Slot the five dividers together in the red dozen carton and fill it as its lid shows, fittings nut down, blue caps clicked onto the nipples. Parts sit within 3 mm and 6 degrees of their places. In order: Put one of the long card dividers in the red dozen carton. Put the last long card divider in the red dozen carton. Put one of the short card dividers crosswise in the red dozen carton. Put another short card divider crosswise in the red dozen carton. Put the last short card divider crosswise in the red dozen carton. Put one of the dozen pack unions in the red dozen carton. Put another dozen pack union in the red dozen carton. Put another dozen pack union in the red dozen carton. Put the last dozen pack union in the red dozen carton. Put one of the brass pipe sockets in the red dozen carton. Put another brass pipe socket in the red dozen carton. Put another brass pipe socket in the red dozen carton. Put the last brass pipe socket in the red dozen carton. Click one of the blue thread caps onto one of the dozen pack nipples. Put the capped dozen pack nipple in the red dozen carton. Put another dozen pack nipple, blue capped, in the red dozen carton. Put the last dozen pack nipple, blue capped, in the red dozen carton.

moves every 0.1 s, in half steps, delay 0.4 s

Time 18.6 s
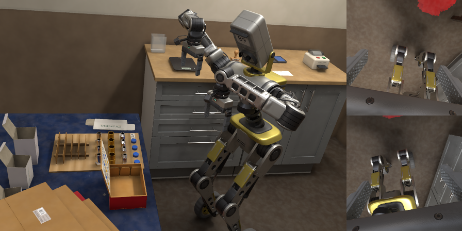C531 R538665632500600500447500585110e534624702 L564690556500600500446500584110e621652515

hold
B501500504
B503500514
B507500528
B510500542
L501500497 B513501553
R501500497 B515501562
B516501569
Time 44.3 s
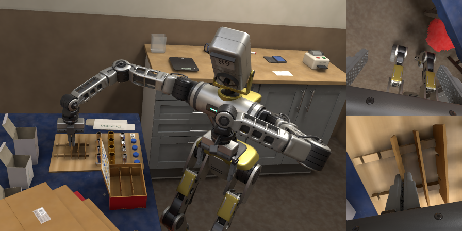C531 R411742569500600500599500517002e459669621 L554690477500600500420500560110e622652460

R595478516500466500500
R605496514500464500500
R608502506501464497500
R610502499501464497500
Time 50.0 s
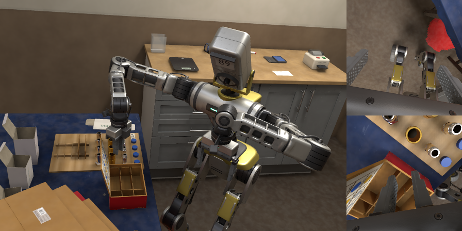C531 R465723540500600499552501585024e458662612 L554690477500600500420500560110e622652460

R418500537502540499500
R414502526500538500500e503494503
R411506519501538502500e497490491
R412512514501538502500
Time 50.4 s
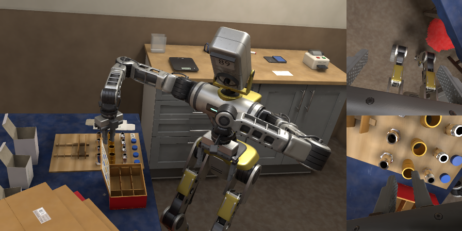C531 R453723555500600499575500566024e461667627 L554690477500600500420500560110e622652460

R418524514500538500500
R438534509501532502500
R461540505501522502500
R484526502501512502500
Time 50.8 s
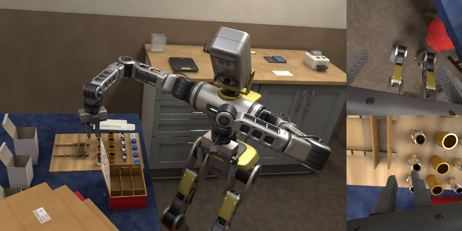C531 R434724562500600500591500541024e462667628 L554690477500600500420500560110e622652460

hold
hold
R500500500
hold
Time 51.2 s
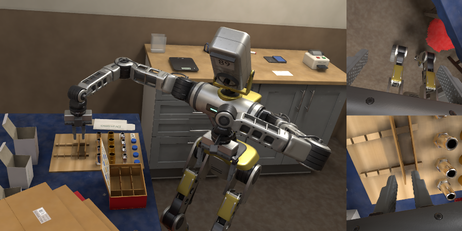C531 R420730564500600500598500519024e460667624 L554690477500600500420500560110e622652460

R498514511500500500494
R495534534
R494552538
R497560520
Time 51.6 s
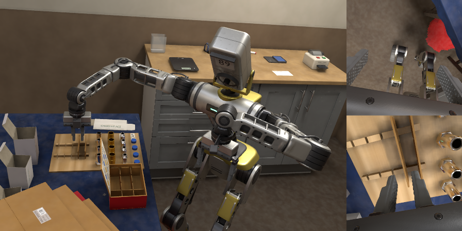C531 R420731565500600500599500517024e460668624 L554690477500600500420500560110e622652460

R498548505
R500524500
hold
hold
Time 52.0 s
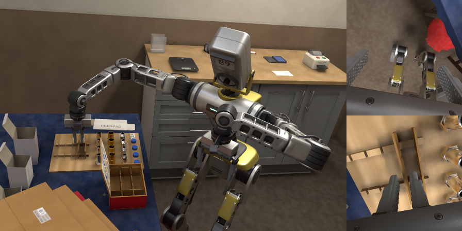C531 R419740570500600500599500517018e461670627 L554690477500600500420500560110e622652460

R500500500500500500482
hold
hold
hold
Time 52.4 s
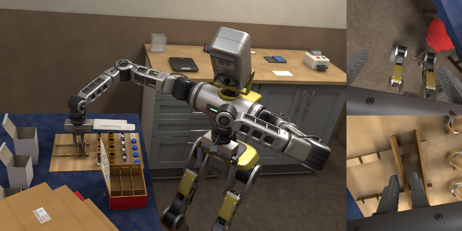C531 R419745571500600500599500517018e461671626 L554690477500600500420500560110e622652460

R500494500
R500468500
R500436500498496501500
R500412500500482500500
R504402499502468499500
